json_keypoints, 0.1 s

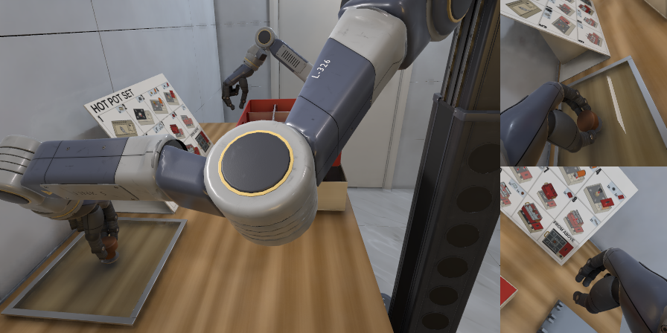R 463 -347 142, 0 0 -100, 96 26 0, 14, tips 15 32 125, 24 61 126, 6 61 125, -10 40 66, -22 39 60. L 560 285 46, 0 0 -100, -37 93 0, 30, tips 15 -23 125, 24 -68 126, 6 -68 125, -10 -43 56, -22 -42 51. Base. Camera 190 653 399, 21 -88 -43, -98 -21 -5
{"right": {"points": [463.4, -347.6, 262.3, 446.6, -352.0, 142.4, 479.6, -342.9, 142.3], "thumb": [14.7, 31.9, 124.9], "index": [23.5, 61.0, 125.6], "middle": [5.8, 61.3, 125.4], "ring": [-10.1, 40.2, 65.9], "little": [-21.8, 38.8, 59.8]}, "left": {"points": [560.0, 285.2, 165.5, 551.2, 308.5, 45.6, 569.5, 262.3, 45.5], "thumb": [15.4, -23.0, 124.6], "index": [24.1, -67.9, 126.0], "middle": [6.3, -67.6, 125.0], "ring": [-10.0, -43.0, 55.9], "little": [-21.7, -41.8, 51.3]}, "base": [0.0, 0.0, 0.000]}

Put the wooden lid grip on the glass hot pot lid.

{"right": {"points": [464.2, -347.5, 262.0, 447.0, -352.0, 142.1, 480.4, -342.9, 142.0], "thumb": [14.7, 31.4, 124.9], "index": [23.5, 61.9, 125.6], "little": [-21.5, 38.7, 59.8]}, "left": {"points": [560.7, 285.7, 163.8, 559.1, 303.3, 43.8, 562.6, 268.3, 43.8], "thumb": [15.4, -29.0, 123.6], "index": [24.1, -63.9, 125.0], "middle": [6.3, -65.6, 124.0], "ring": [-10.2, -43.3, 55.7], "little": [-21.2, -41.4, 51.5]}, "base": [0.0, 0.1, 0.000]}
